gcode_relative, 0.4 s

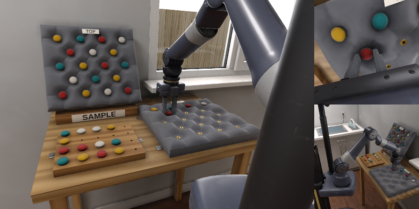R 570 201 32, 0 1 -100, 37 -93 -1, 32. Base. Camera -195 273 359, 93 -2 -37, -1 -100 5

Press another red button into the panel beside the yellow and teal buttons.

G91 G1 X0.4 Y0.1 Z1.9 A0.0 B0.0 C0.0 S43.3
